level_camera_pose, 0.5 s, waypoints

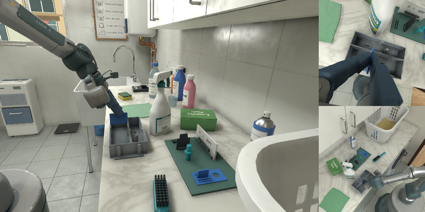R -155 283 672, 50 86 10, 24 -2 -97, 3. Base. Camera 395, 1 35 94, 100 -2 0
R461571418550586510524498403003 B500500500

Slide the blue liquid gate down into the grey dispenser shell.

R461572418550586510524498403000
